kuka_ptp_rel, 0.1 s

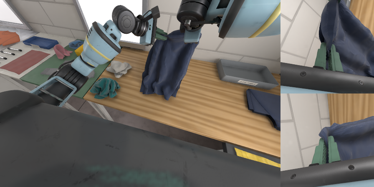R joints 135 14 -106 87 -117 85 -12, 638 -94 1179, 73 -30 -61, -65 -8 -75, 7. L joints 84 23 -42 92 64 -60 -58, 642 33 1157, 57 -71 -42, -65 -7 -75, 7. Torso joints 462. Base. Head 15 55. Camera 149 19 1368, 55 15 -82, 26 -97 0

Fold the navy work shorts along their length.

R: PTP_REL {A1 -1.15, A2 -0.08, A3 -0.55, A4 -1.36, A5 -1.22, A6 -1.40, A7 0.24}
R: GRIP(5.8)
L: PTP_REL {A1 0.05, A2 -1.08, A3 -0.55, A4 -2.60, A5 -0.12, A6 1.32, A7 -2.07}
L: GRIP(4.6)
